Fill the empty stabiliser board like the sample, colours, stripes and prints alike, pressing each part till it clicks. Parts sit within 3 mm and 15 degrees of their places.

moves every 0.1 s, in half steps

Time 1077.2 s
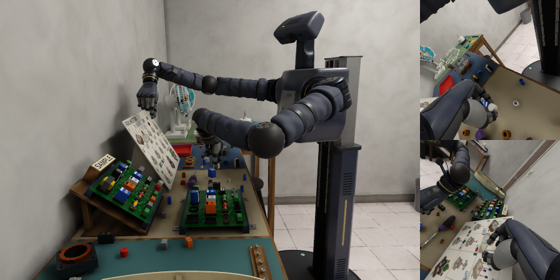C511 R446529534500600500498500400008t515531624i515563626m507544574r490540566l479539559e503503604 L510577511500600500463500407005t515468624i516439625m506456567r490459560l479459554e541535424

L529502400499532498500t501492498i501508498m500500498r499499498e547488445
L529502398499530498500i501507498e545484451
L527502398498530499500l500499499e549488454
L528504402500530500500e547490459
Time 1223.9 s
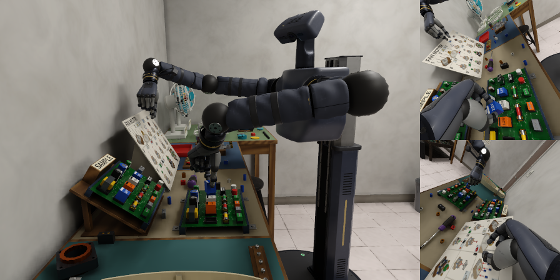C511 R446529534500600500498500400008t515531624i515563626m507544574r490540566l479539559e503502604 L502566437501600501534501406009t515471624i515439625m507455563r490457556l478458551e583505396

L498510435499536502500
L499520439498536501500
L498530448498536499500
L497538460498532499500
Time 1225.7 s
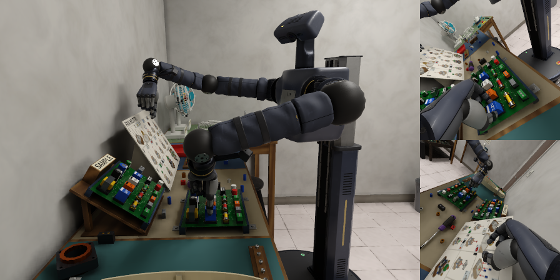C511 R446529534500600500498500400008t515531624i515563626m507544574r490540566l479539559e503502604 L502579423500600500498500400007t515469624i516440625m507455564r490457556l478458551e573510398

L501524498500494500500
L501532498500492500500e501506498
L503540497498492499500e501508498
L504538495e498508499
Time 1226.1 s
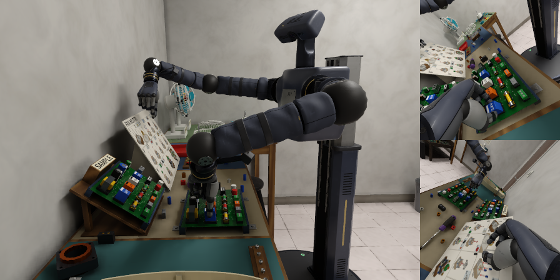C511 R446529534500600500498500400008t515531624i515563626m507544574r490540566l479539559e503502604 L502582423499600500504500400007t515469624i516440625m507455563r490457556l478458551e574510398

L501532496e496508501
Le496508501
hold
L501528496
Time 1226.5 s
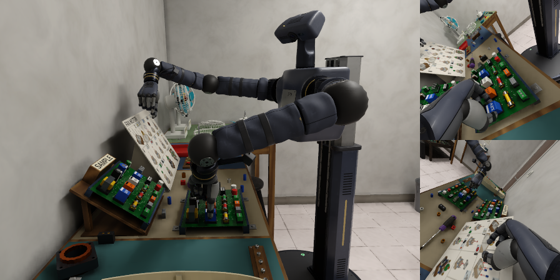C511 R447529534500600500498500400008t515531624i515563626m507544574r490540566l479539559e503502604 L502581423498600500504500400007t514469624i516440625m507455563r490457556l478458551e574510398

L501514498501502496500
L501502498501504496500t503474490i505526488m500500499
L500500500501504498500t501491497i502509497m500500499
L502500501500504500500t500501500i500499500m500500501
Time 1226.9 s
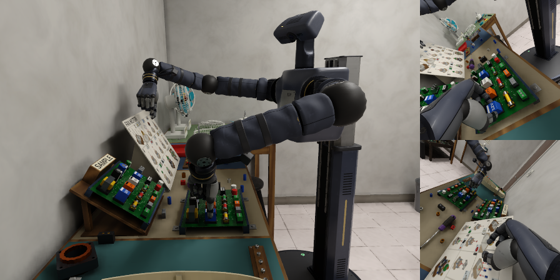C511 R446530534500600500498500400008t515531624i515563626m507544574r490540566l479539559e503502604 L502581423500600500502500400008t515470624i516439625m507455563r490457556l478458551e573510398

L502496501t500502500i500498500m500500501
L500492500t500503500i500498500
L500482500t500503500i500497500
L500474500t500503500
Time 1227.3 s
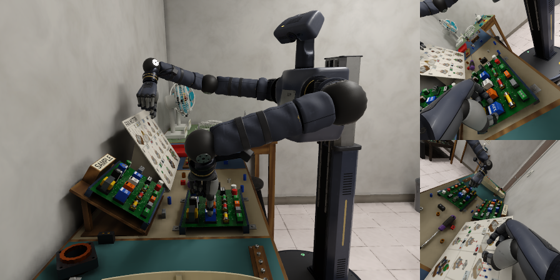C511 R446529534500600500498500400008t515531624i515563626m507544574r490540566l479539559e503502604 L502578422500600500501500400013t515473624i516436625m507455564r490457556l478458551e574510398

L500462500m500500501r500501501l500500501
L501450498t500504500i499495500m500501505r500502503l500502504e509480498
L502430492t500509500i499489500m500502507r500503505l500501503e509472498
L504414485m500501504r500502506l501502505
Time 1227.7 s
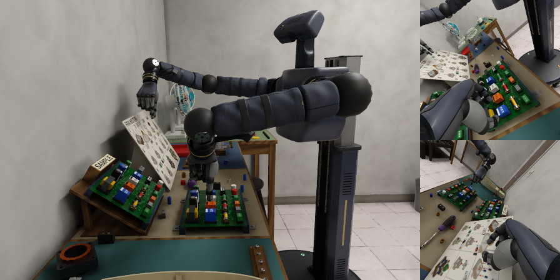C511 R446529534500600500498500400008t515531624i515563626m507544574r490540566l479539559e503502604 L502568422499600500501500400020t515478624i515430625m507456568r490459559l478459554e576505397

L507412467t500505501m499500505r500500504l500500503
L512420445m499500504r500500504l500500503
L515446425r500500502l500500502
L517472411m500500502r500500502
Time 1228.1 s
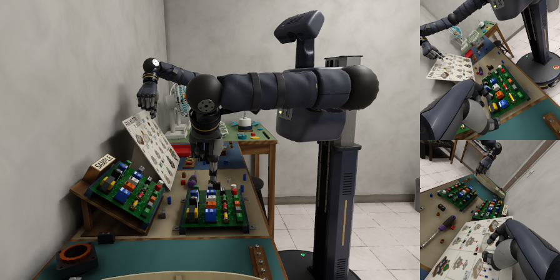C511 R446529534500600500498500400008t515531624i515563626m507544574r490540566l479539559e503502604 L505550408499600500501500400028t514483625i515423625m506457573r490460565l478460558e578502397

L519490410r500500502e493492502
L517498420l501500501
L511500439
L508502459l500501501
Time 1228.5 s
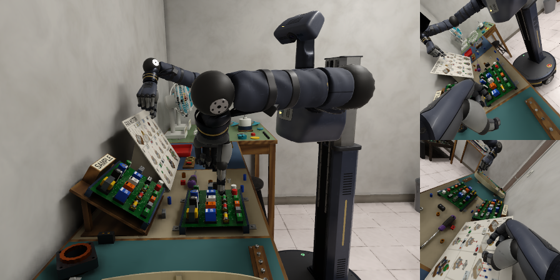C511 R446529534500600500498500400008t515531624i515563626m507544574r490540566l479539559e503502604 L509550392499600501501501400028t514483625i515423625m506456574r490460566l479460559e577502397

L504500478l500501501
L502500494
L499500502498500499500
hold
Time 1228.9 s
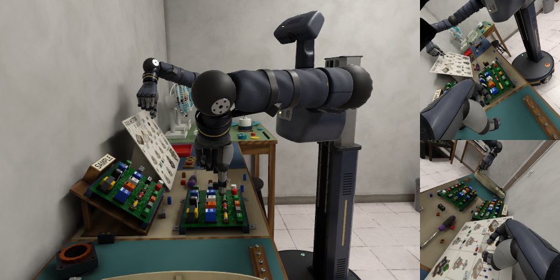C511 R446529534500600500498500400008t515531624i515563626m507544574r490540566l479539559e503502604 L509549390500600500501500400028t514483625i515423625m506456574r490460566l479461560e576502398

L500500500
hold
hold
hold
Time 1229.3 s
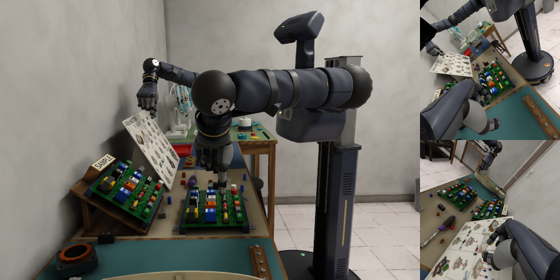C511 R446529534500600500498500400008t515531624i515563626m507544574r490540566l479539559e503502604 L509550390500600500501500400028t514483625i515423625m506456574r490460566l479461560e576502398

hold
hold
hold
hold
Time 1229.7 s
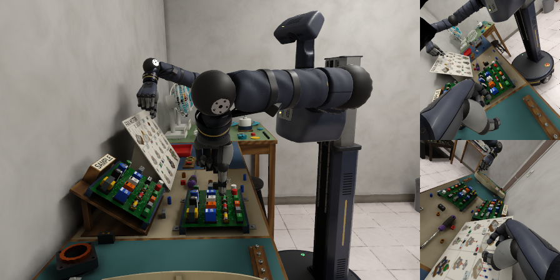C511 R446529534500600500498500400008t515531624i515563626m507544574r490540566l479539559e503502604 L509550390500600500501500400028t514483625i515423625m506456574r490460566l479461560e576502398

done
